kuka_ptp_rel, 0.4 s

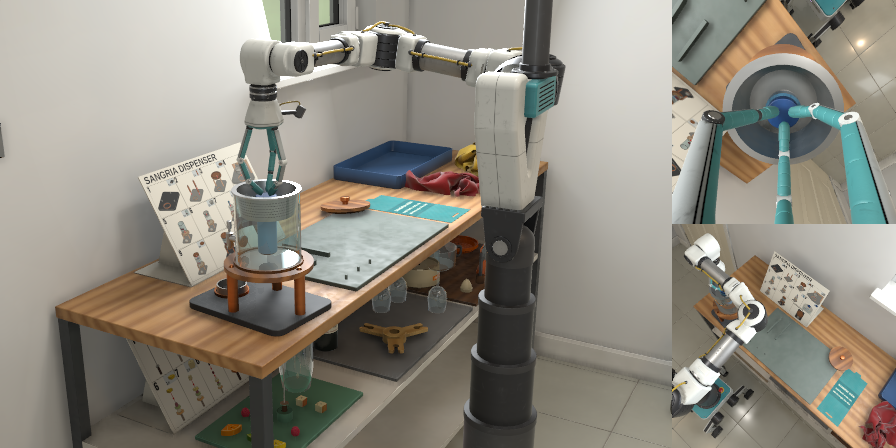R joints 98 7 -89 94 97 -91 -18, 525 134 295, 0 0 -100, -26 96 0, 15, tips 0 -14 199, 11 7 199, -11 7 199. Torso joints 455. Base. Camera -501 1692 846, 45 -83 -32, -88 -48 -1

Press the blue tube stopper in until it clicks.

PTP_REL {A1 -0.50, A2 -0.03, A3 -0.34, A4 0.00, A5 -0.52, A6 0.37, A7 -0.03}
GRIP(18.2)
